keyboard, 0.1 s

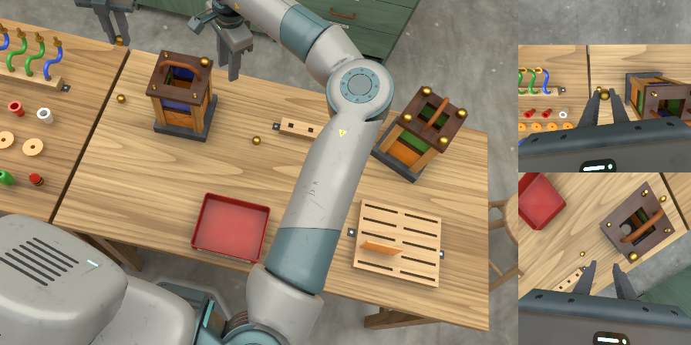R -14 809 630, 0 100 0, -51 0 86, 40. L -296 839 730, 0 100 -1, 100 0 -8, 24. Base. Camera 1053, 7 91 40, 100 -8 0

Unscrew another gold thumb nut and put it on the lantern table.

R> a15 r5 w12 e11 L> a3 f26 w4 e7 x24
